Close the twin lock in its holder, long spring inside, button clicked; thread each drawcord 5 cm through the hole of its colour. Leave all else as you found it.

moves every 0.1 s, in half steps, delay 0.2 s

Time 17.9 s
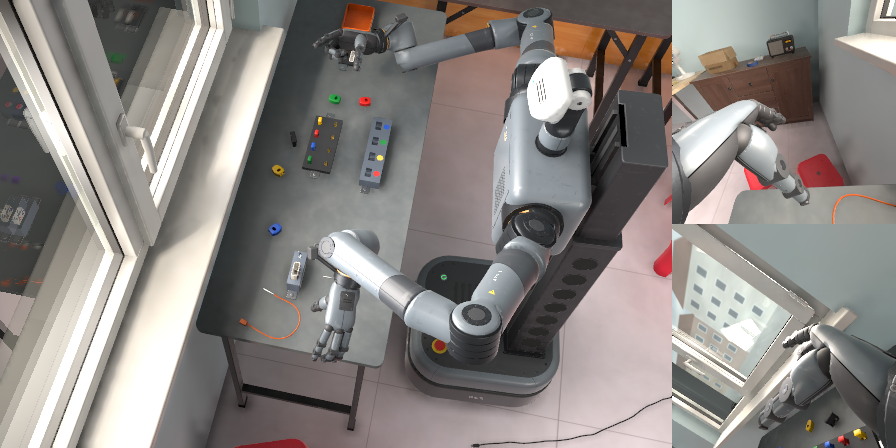C561 R514888587456488411411493544071t517487622i529605624m506544577r487540568e644885613 L504907408459591489488507599096t517513622i529394623m506393625r482393621e574832379

R488516419522500484500t500512501i499487498 L536500462
R484518403526500481500t500511499i499490492 L540500458
R484522399526500481500t500510494i499489486 L534500462
R484522399528500481500t500512487i499489487 L527500471
R482522401528500479500t500511485i499490492 L516500482
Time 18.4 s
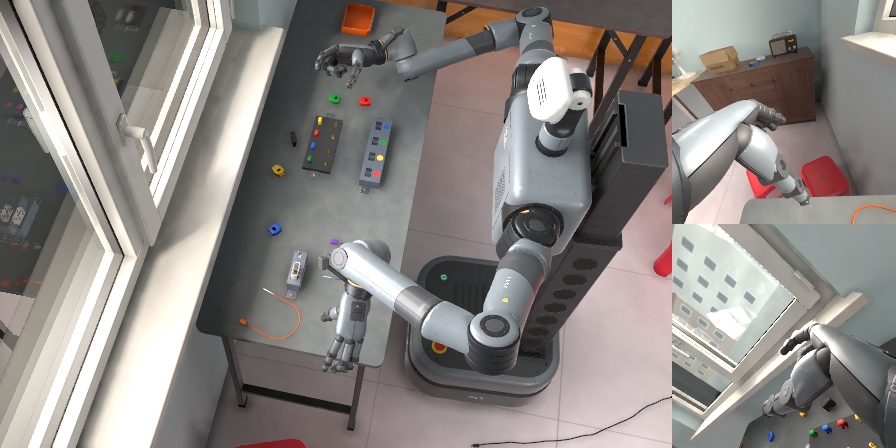C561 R510894566457511411410498543042t517504622i527582617m506544575r487540567e641885614 L512906399459591489488507599096t517513622i529394623m506393625r482393621e587833373

R482520399528500479500t500510490i499490498
R483522397528500479500t500510496i499489500e426496506
R483522397528500479500t500510499i499495500e414498501
R482522399528500479500t500511499i499495499e401504492
R481522397528498479500t501503498i500494497m500500499r500500499
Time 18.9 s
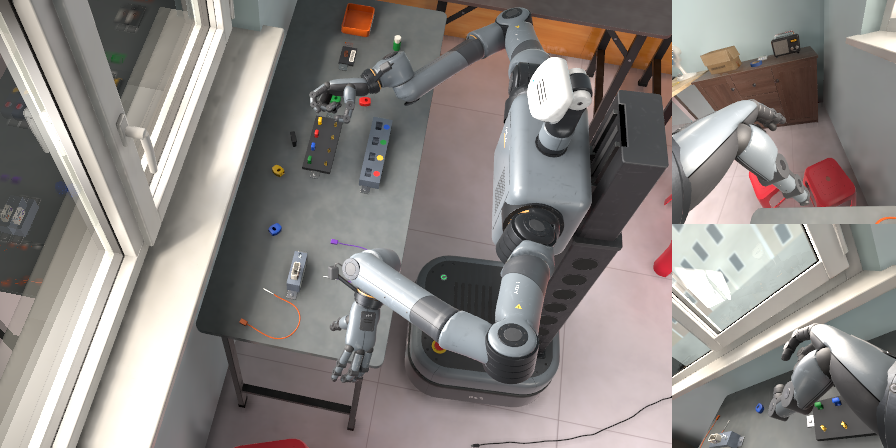C561 R506901539461541417410503544017t517522608i526566609m506544575r487540567e624887614 L514906397459591489488507599096t517513622i529394623m506393625r482393621e590834371

R483524397528498479500t500496500i500498500m500499500r500501500
R483522397528500479500t500499500r500500501
R481522397528500479500t500502501m500500501r500500501
R481522395528500481500t500504500e378508426
R483524395528500481500t500503499i500497499r500500499e383498416
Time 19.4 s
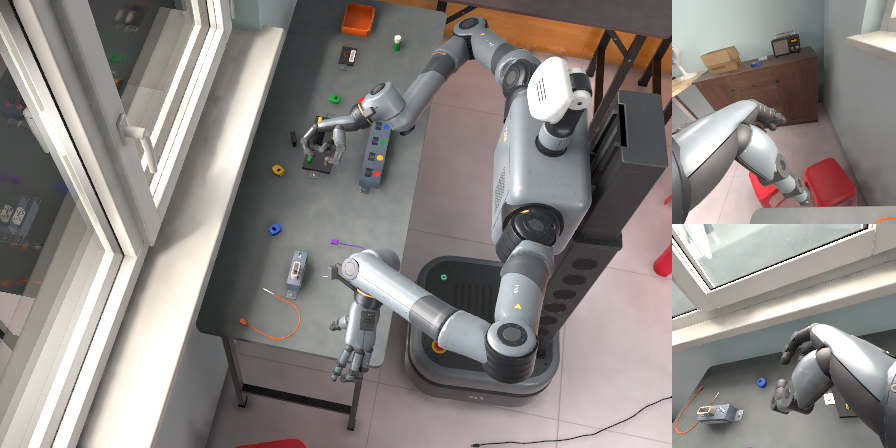C561 R502908512472566431411509545012t518525608i525563609m506543575r487540567e593892603 L514906397459591488488507599096t517513622i529394623m506393625r482393621e590834371

R483522397528500479500t501511496i499489495m500500497r500500497
R484522399528500479500t500502500i500501500m500500499r500500499
R484522401526500481500r500500501
R485520413522500484500m500500502e433476400
R489516431519500486500i500502501m500500501
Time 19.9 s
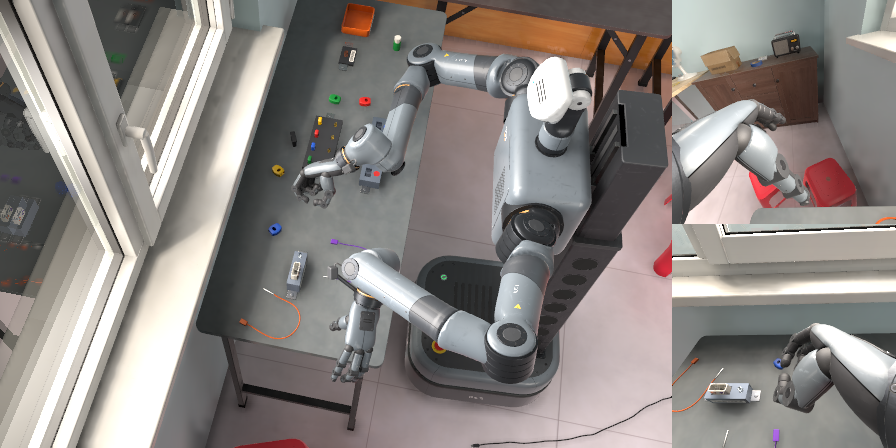C561 R497915486486586450413513548005t518531607i525562608m506544574r487540566e566891577 L514907397459591488488507599096t517513622i529394623m506393625r482393621e590834371

R494508458511500493500
R498502482
R500500498500500500500
hold
hold
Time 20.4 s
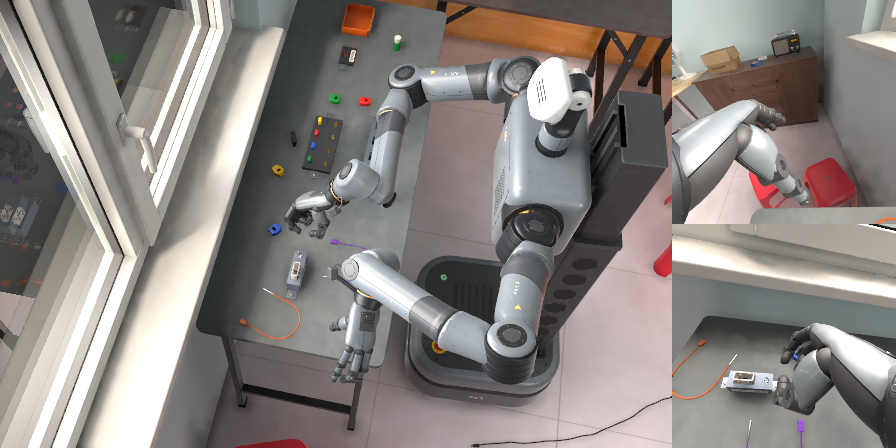C561 R496918476492591459414514549008t517529607i525564609m506544575r487540567e559887564 L514907397459591488488507599096t517513622i529394623m506393625r482393621e590834371

hold
hold
hold
R493528491
R486556479
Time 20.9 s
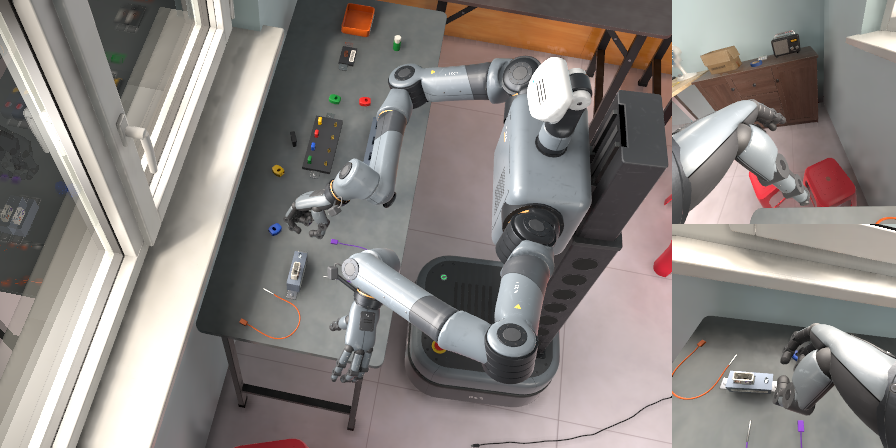C561 R496918476491591459414514549008t517529607i525564609m506544575r487540567e559887564 L514906397459591489488507599096t517513622i529394623m506393625r482393621e590834371

R485566473
R486558477
R492546485e500510484
R497532492
R498524498
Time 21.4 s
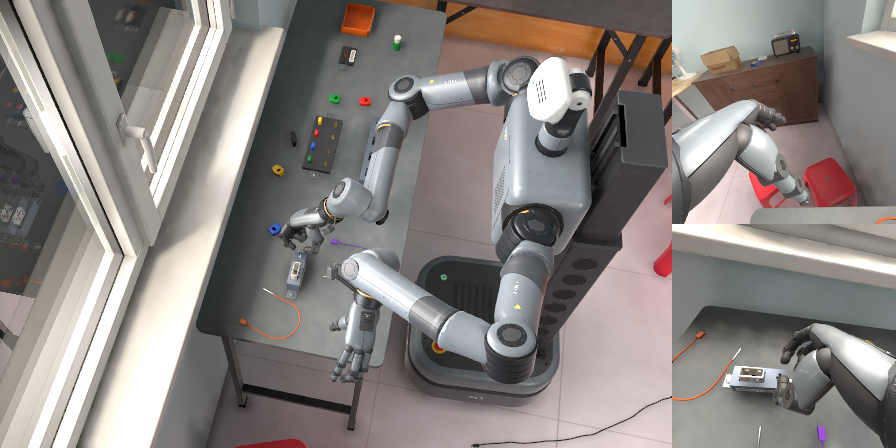C561 R492933470492591459414514549008t517529607i525564609m506544575r487540567e560892558 L514907397459591489488507599096t517513622i529394623m506393625r482393621e590834371

R500524500
R500516500
hold
hold
hold
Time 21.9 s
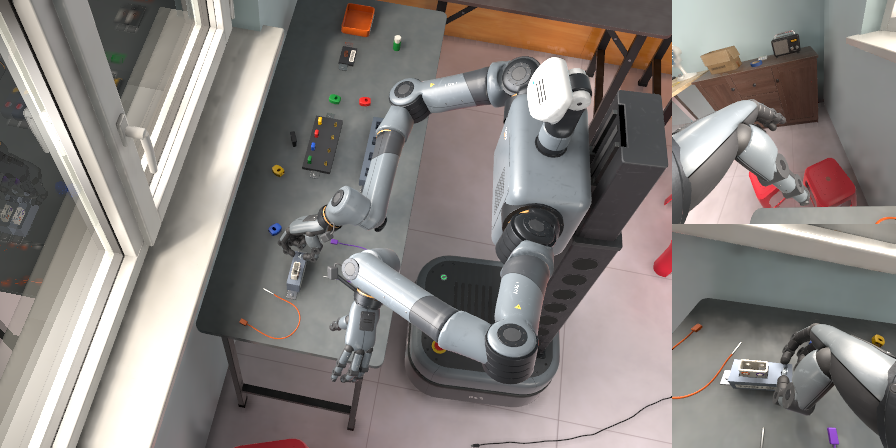C561 R492937470491591459414514549008t517529607i525563609m506544575r487540567e560893558 L514907397459591489488507599096t517513622i529394623m506393625r482393621e590834371

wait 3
Rt500506500i500495500
hold
Ri500495500
Ri500495500
Rt500501500i500495500
Rt500502500i500495500
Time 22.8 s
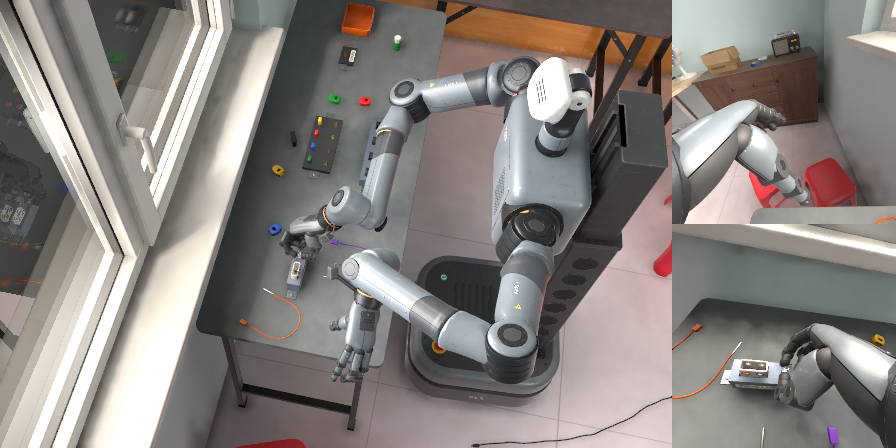C561 R492937470492591459414514549000t518535608i525557609m506544575r487540567e560893558 L514907397459591489488507599096t517513622i529394623m506393625r482393621e590834371

Rt500499500i500499500
Rt500501498i500498498m500500498r500500498
Rt500502498m500500497r500500497
Rt501504498i500497498m500500497r500500497
Rt501504499m500500497r500500497
